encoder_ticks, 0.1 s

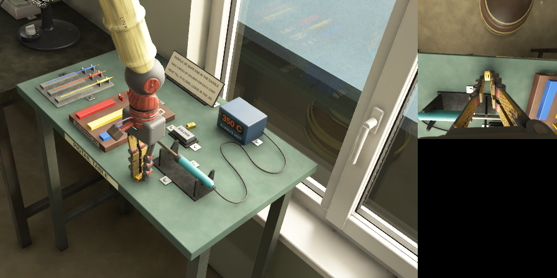R joints -3 37 40 85 1 17 -23, 561 29 23, 0 0 -100, -43 90 0, 12. Torso joints 366. Base. Camera 286 -793 882, 36 67 -65, 91 -39 10
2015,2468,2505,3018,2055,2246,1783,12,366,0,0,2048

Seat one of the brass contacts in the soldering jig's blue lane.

2015,2463,2504,3021,2055,2249,1783,0,366,0,0,2048
